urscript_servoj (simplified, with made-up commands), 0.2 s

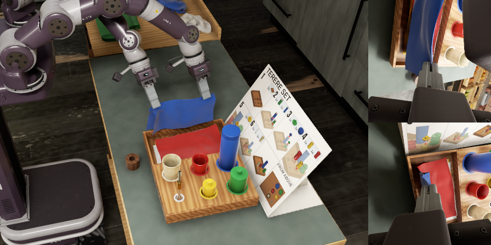R joints 1 55 6 69 -30 39 17, 631 -270 185, 23 -32 -92, 2 -94 33, 2. L joints -45 37 45 49 37 20 19, 455 -275 183, 23 -52 -82, 2 -84 54, 2. Torso joints 721. Base. Camera 232 -1383 1158, 20 70 -68, 97 -26 2
right: servoj([0.0171, 0.9635, 0.0998, 1.2012, -0.5197, 0.6871, 0.2969])
right: rq_move(250)
left: servoj([-0.7930, 0.6410, 0.7835, 0.8572, 0.6442, 0.3414, 0.3280])
left: rq_move(250)
set_torso([0.721])
set_base([0.000, 0.000, 0.0000])

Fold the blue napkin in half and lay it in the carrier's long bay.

right: servoj([0.0169, 0.9635, 0.1000, 1.2012, -0.5210, 0.6872, 0.2978])
right: rq_move(255)
left: servoj([-0.7921, 0.6405, 0.7847, 0.8563, 0.6458, 0.3418, 0.3252])
left: rq_move(254)
set_base([0.000, 0.000, 0.0004])
